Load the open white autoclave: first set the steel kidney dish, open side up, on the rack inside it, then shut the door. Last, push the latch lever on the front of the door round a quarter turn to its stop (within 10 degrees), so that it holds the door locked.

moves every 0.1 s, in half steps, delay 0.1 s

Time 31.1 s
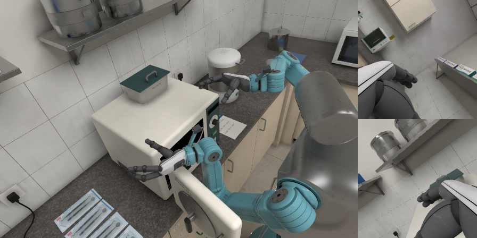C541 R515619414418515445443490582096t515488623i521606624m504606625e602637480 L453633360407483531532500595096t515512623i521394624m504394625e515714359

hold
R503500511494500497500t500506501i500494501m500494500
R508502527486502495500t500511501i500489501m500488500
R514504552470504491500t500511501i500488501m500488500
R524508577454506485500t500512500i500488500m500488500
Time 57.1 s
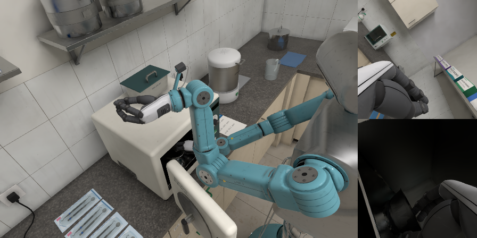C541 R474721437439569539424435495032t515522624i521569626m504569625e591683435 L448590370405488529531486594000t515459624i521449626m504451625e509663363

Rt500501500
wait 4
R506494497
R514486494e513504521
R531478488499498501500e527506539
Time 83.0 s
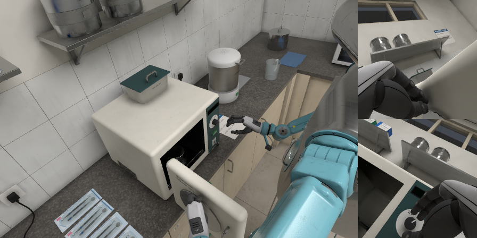C541 R539696445417548527457413523032t515523624i521570625m504570625e658675443 L495676345503558582523579444000t514459624i521450626m504451625e511605266

L547500561501516517500
L542500564501514517500
L536498567501510517500
R501500501 L531498570499508516500
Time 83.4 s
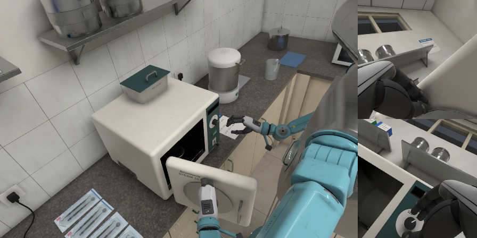C541 R539696445417548527457413523032t515523624i521570625m504570625e658675443 L504676358504558581507581442000t515460624i521450625m504451625e512611265

L525498573499506516500
L517500573499504516500
L511500573501502517500
L505498576501500517500
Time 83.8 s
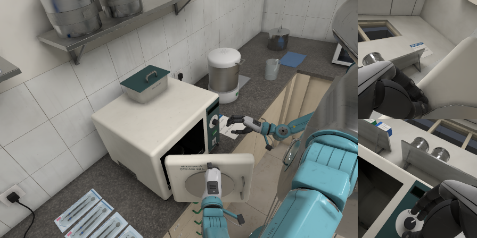C541 R539696445417548527457413523032t515523624i521570625m504570625e658675443 L509676373500559581495581441000t515460624i521450625m504451625e513622265

L500498576499498516500
L493500575498496517500i500502499
L488500571498492517500
L484500564498492514500
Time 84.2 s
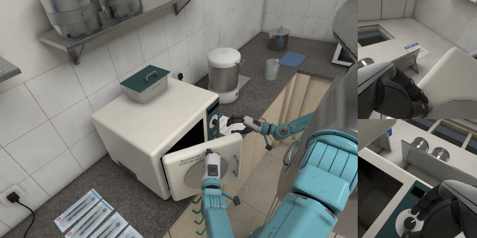C541 R539696445417548527457413523032t515523624i521570625m504570625e658675443 L508676389491559581486579441000t515460624i522449625m504452624e514637270

L481500559496490513500
L478500550498490511500
L479500543498490511500
L480500536497492509500
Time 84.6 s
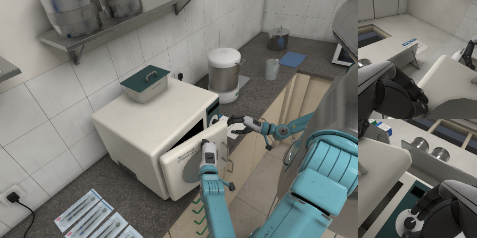C541 R539696445417548527457413523032t515523624i521570625m504570625e658675443 L503676400481559579484577438000t515459624i522449625m504452624e516649277

L481500532497492509500
L482500525497492506500
L485500519499494504500
L489500512499496504500
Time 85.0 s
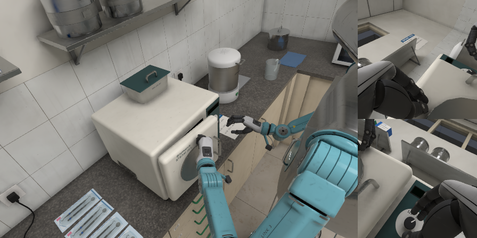C541 R539696445417548527457413523032t515523624i521570625m504570625e658675443 L499676406473559576483575436000t515459624i522449625m504451625e517656283

L499502507
L518510495499496501500
L536524487500494503500
L544550497503490506500
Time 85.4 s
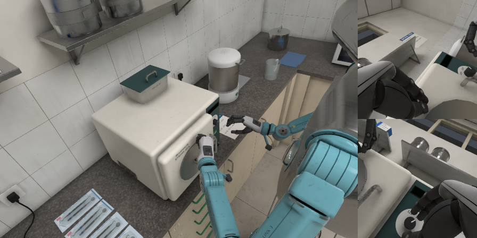C541 R539696445417548527457413523032t515523624i521570625m504570625e658675443 L501677407470559575483574435000t515459624i522449625m504451625e520659285

L541574511505486510500t501496499i499503499
L534590516507482512500
L529594510510478515500
L526596502508474515500
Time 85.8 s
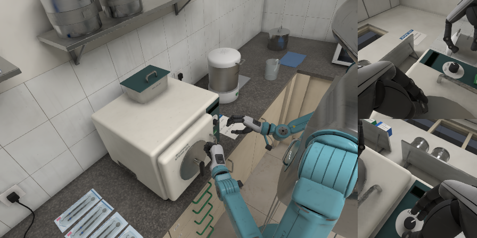C541 R539696445417548527457413523032t515523624i521570625m504570625e658675443 L508692408458553574485576437000t515459624i521449625m504451625e538672288

L520594497500472514500t500497499i500503499e596536541
L509586503493474510500e578526546
L496574513487476505500
L485556519487482502500
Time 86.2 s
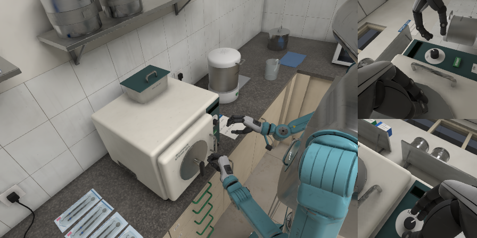C541 R539696445417548527457413523032t515523624i521570625m504570625e658675443 L510711408441549564490574434000t515459624i522449625m504451625e558681297

L478536518489486500500
L476518514493492502500
L482508508
L489502503
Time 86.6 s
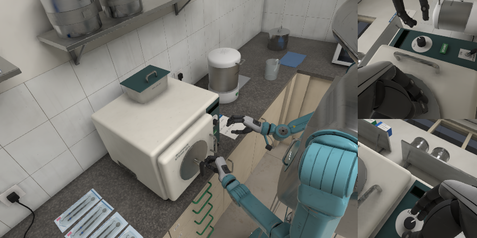C541 R539696445417548527457413523032t515523624i521570625m504570625e658675443 L506718411435552556495570429000t515459624i522449625m504451625e564683306

hold
hold
hold
L493500493497498500500
L485502483494498503500
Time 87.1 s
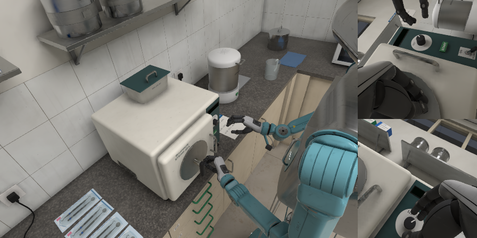C541 R539696445416548527457413523032t515523624i521570625m504570625e658675443 L505718412435552555495570428000t515459624i522449625m504451625e563683307

L481506477488500510500
L481508477481500515500t501497499
L481508479475500521500
L481508479471500525500
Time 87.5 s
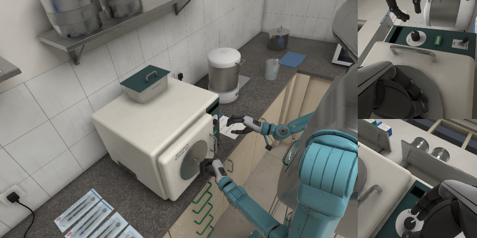C541 R539696445416548527457413523032t515523624i521570625m504570625e658675443 L501719407430552549490561422000t516458624i522449626m504451625e562683304

L481506479470500526500t499498499
L481504479471500525500
L481500479471500525500t499499499i499503499
L481498479470500526500
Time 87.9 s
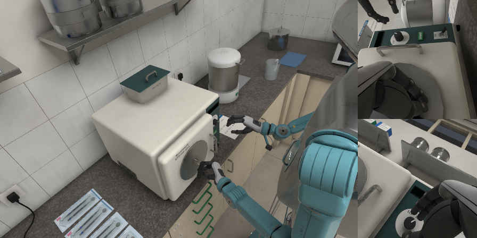C541 R539696445416548527457413523032t515523624i521570625m504570625e658675443 L498720403421548539481541411000t516458624i522448626m504451625e564683304

L481496479470500526500i500503499
L482494481470500526500i500503499
L482492481470500526500
L482490481471500525500
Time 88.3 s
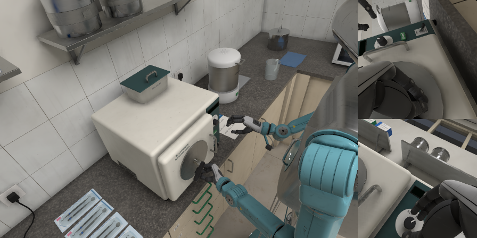C541 R539696445416548527457413523032t515523624i521570625m504570625e658675443 L494719399413540529476516404000t516458623i522448626m504451625e566683303

L482486484471500525500
L484484485470500526500
L484482485470500526500
L485482486471500525500t499499499
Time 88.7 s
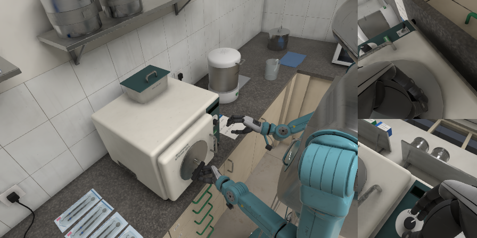C541 R539696445416548527457413523032t515523624i521570625m504570625e658675443 L491717395407528522475491404000t516458623i522448626m504451625e568683304

L488480489474500522500
L491482492477500519500
L493484493482500516500i500502499
L494488495485500513500
